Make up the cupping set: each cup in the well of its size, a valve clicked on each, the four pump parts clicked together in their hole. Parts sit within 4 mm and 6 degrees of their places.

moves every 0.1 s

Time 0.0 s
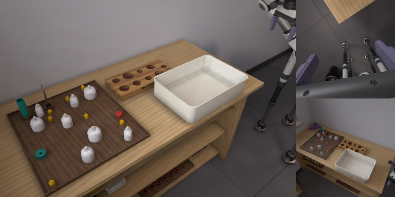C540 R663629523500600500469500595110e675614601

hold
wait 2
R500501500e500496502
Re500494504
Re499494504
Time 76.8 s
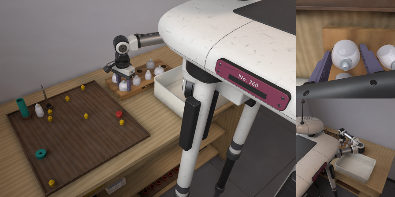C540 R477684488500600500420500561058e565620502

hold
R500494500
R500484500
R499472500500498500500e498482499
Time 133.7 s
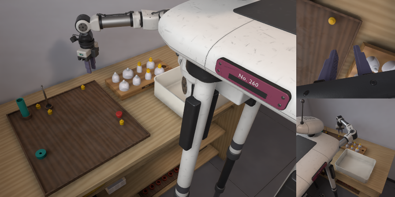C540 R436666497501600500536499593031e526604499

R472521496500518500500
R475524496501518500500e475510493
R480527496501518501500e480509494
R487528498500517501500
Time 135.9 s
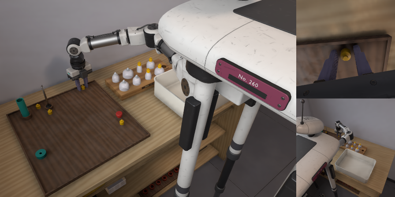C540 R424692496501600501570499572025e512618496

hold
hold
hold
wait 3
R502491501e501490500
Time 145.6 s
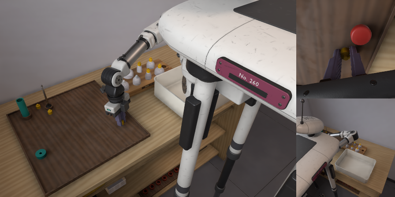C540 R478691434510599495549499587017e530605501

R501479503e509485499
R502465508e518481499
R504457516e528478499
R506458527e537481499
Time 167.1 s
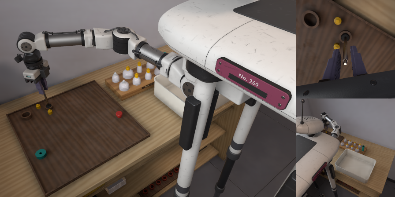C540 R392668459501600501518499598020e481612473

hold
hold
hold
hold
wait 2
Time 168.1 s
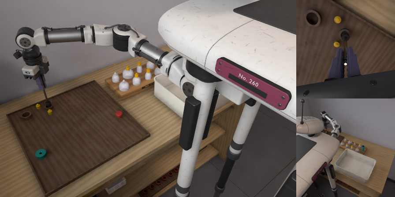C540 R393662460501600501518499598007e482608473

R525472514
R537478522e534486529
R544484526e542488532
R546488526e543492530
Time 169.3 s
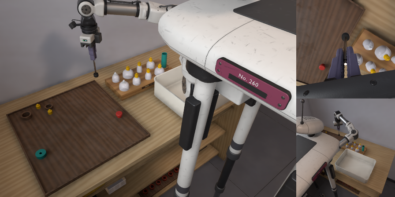C540 R447643491500600501518499598007e535599500

R545491527e544497503
R545490527e544498501
R545490526e542499499
R545491526e541500497
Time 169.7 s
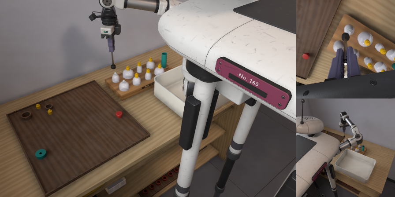C540 R466639503500600501518499598007e555598501

R545491527e540498494
R545491527e541486488
R545490526e539485486
R545490526e535495488
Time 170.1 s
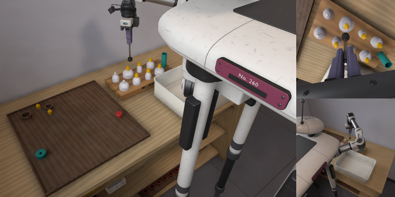C540 R486635514501600500518500598007e573595496

R545491527e532501489
R545491527e529501489
R545490526e527502489
R544491526e526493485
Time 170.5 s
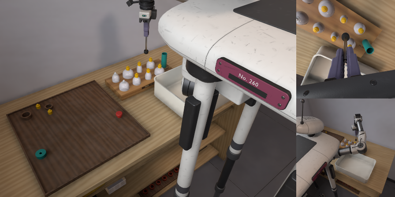C540 R506631526501600500518500598007e586596492

R544494527e523487483
R543497526e521493485
R536506521e517504491
R526514516e513509495
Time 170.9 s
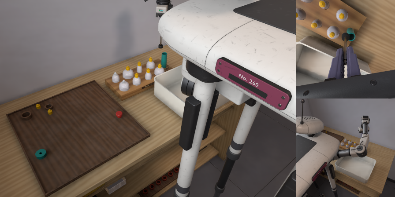C540 R524631536501600500518500598007e595594486

R514516509
R505513503
R500507500
hold
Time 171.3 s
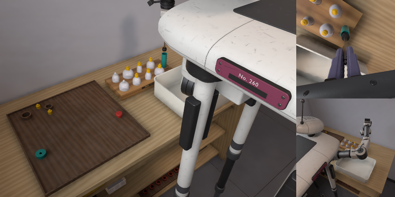C540 R528636538501600500518500598007e598597485

hold
R500500499
R500501499
R501505499
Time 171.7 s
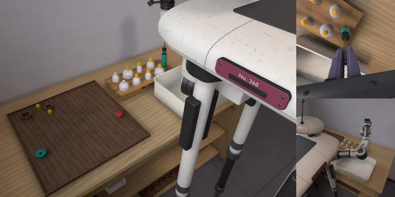C540 R528636538501600500518500598007e598597485

R501508499500500499500
R501510499
R500509500
R500508500
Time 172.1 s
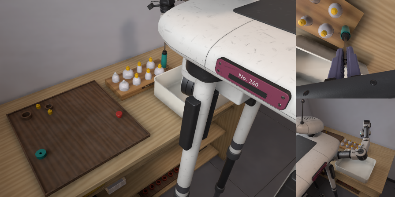C540 R528641538502600500518500598007e598599485

R500507500
hold
R500501500
R500500500
hold
R500502500
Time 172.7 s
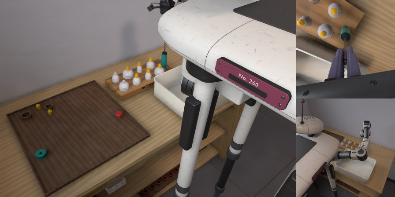C540 R528642538502600500518500598007e599600486

R500510500e501502500
R500519500e502505500
R500526500
R501531500
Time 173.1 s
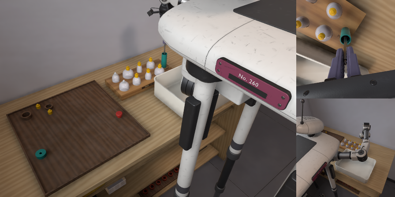C540 R528650538502600500518500598007e600603486

R500531500
R500528500
R500520500e501509501
R500513500e501503500
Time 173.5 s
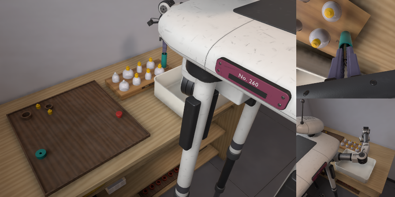C540 R528661538502600500518500598007e601609486

R500507500
R500505500
hold
hold
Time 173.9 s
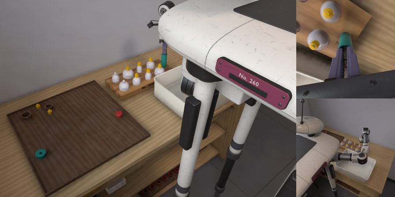C540 R528664538502600500518500598007e601610486

R500501500499500500511
hold
hold
hold
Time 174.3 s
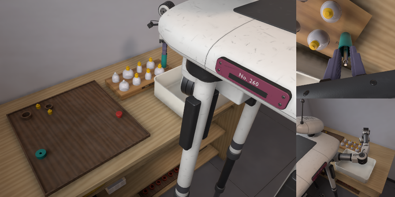C540 R528664538502600499518500598018e601610486

hold
hold
R500498500
R500489500
R500478500
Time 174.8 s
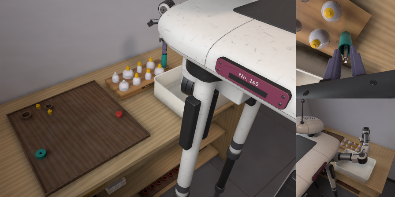C540 R528661538502600499518500598018e601609486

R497465498501496500500
R492457495500491499500e492476500
R480461489500486499500
R467470483500483499513
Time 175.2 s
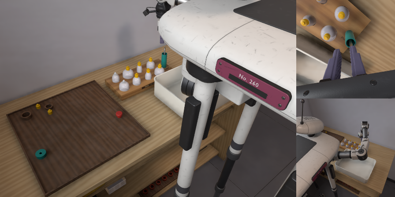C540 R522644534502600500502500600018e597601487

R460482479500481499500e476490512
R456492477500481499500e473492513
R455499475500481499500e471496514
R454502475500481499500e469499514
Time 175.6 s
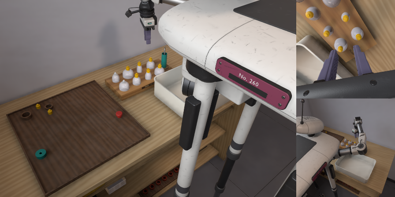C540 R503641524504600501474500596031e586598492

R454505476500482499500e467501514
R455507476500482500500e465502513
R455508476500481500500e464501511
R455508476500481500500
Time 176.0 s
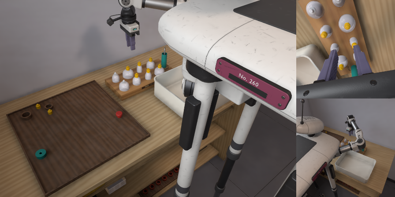C540 R483644514505600503448500585031e570598498

R455508476501482500500
R455509476501482499500e459503507
R455509476501481499500e457501504
R454509476500481500500e457503502
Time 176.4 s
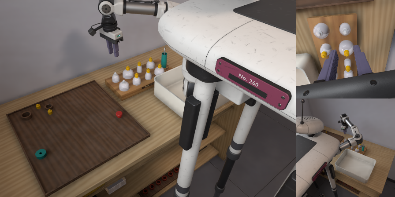C540 R463648503505600505426501567031e552599501

R455509476500481500500e457504500
R455509477501482500500
R455509476501482500500
R455509476501481500500e456506493
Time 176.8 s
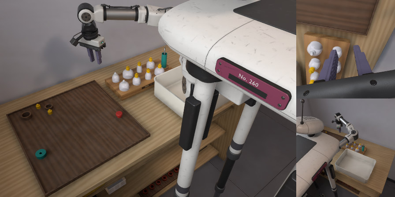C540 R443652493505600507410501544031e532602500

R455509476501481500500e457504490
R455508476501482500500e457504487
R455509476501482501500e457505485
R455509476501481501500e459506483
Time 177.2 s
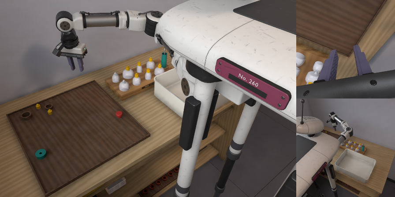C540 R423656482503600509401501517031e513604494

R455509476501481500500e457506479
R455511477501481500500e460507477
R455512477501481501500e461508475
R456514477501482501500e463509473
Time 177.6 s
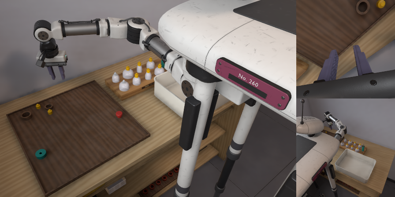C540 R404661472500599511401502488031e494607484

R457517477501482501500e465510471
R458520478501481501500
R460525480501481501500
R464530482501482502500
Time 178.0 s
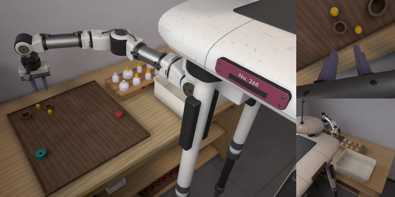C540 R386670463497599511408502461031e479613470

R473533487501484502500
R482533492501486501500
R491526497501490501500
R497517499500494501500
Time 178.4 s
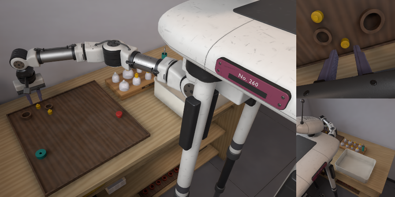C540 R379683459494599511417502444031e472621462

R499508501
Re500498501
hold
hold
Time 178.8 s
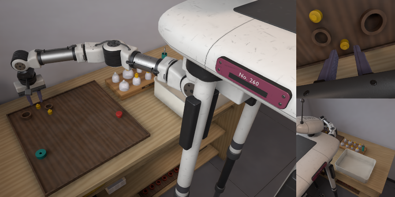C540 R379684459494599511418501443031e473621463

R501508498
R502515498
R502516499
R501513500
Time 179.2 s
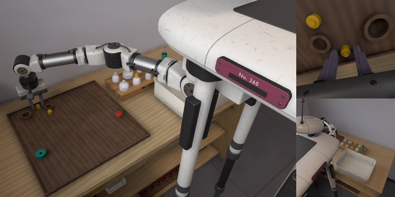C540 R380689459494599511418501443031e473623463

R500509500
R499505500
R500502500
hold
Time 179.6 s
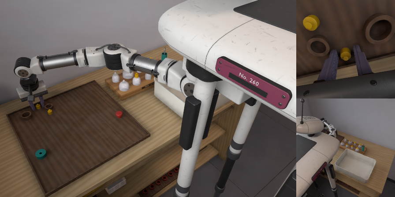C540 R380691459494599511418501443031e473625463

hold
R500501500500500500478
hold
hold
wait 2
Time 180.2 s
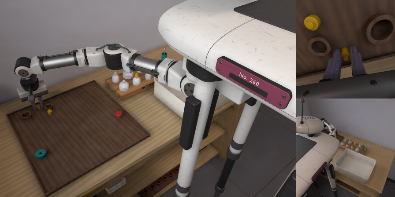C540 R380691459494599511418501443018e473625463

hold
hold
hold
R500491500
R501480500
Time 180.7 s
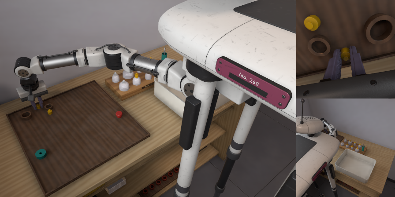C540 R380690459494599511418501443017e473624463

R506465503
R512456506e509474514
R520455511e518473522
R529460515500500499500e524476527
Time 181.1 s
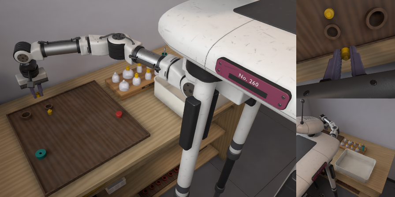C540 R385673461493599511418501443017e478615470

R536467519e530480531
R541474522e535486533
R544481524e540489533
R545487525e543491531
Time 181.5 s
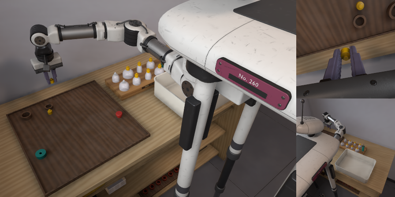C540 R402661470494599511417501444017e494608484

R547491525e546494529
R548496525e547497526
R547498525e546498522
R547500526e547499519
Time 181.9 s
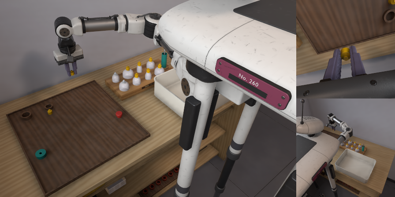C540 R422658481494599511417501444017e514606495

R548501526e550501517
R548500526e550502514
R547500525e549501510
R547502525e549502507
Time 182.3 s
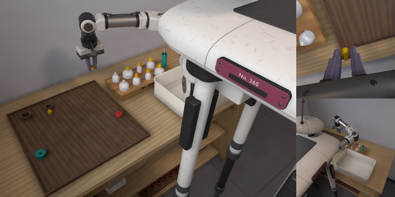C540 R443658492494599511417501444017e535606502

R546504525e548502504
R544507524
R536514520
R525519514
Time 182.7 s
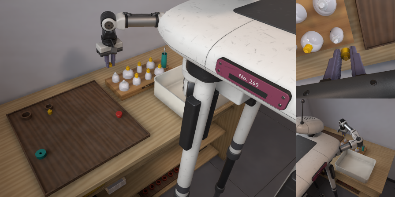C540 R462662502494599510417501444017e555609503

R513519507
R505515502
R500508501
hold
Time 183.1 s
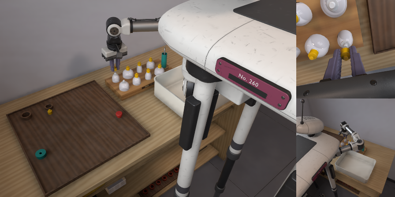C540 R465668504494599510418501443017e558613503

R500500500
hold
hold
R500504500
R500508500e501500500
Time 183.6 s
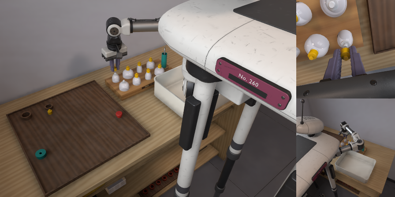C540 R465669504494599510417501444017e559613503

R500510500
R500509500
R500508500
R500508500
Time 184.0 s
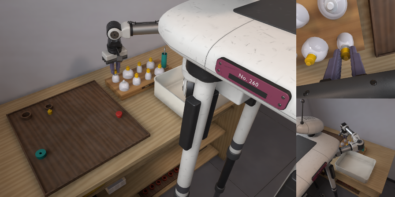C540 R465673504494599510418501443017e559614503

R500509500
R500510500
R500512500
R500513501
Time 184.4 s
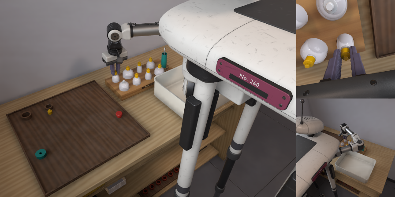C540 R465675504494599511417501444017e559615503

R500510501
R500508500
R500504500
R500500500
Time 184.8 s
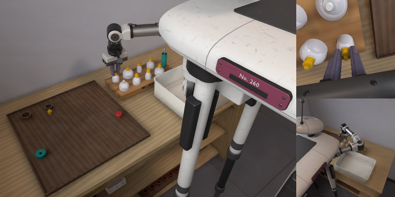C540 R465675504494599511418501443017e559616503

R500496500
R500493500
hold
hold
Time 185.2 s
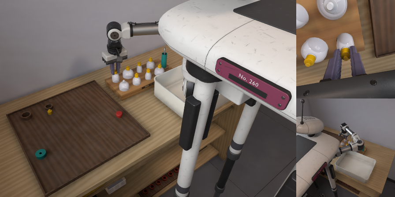C540 R465673504494599510418501443017e559615503

hold
R500503500
R500505500
R500505500
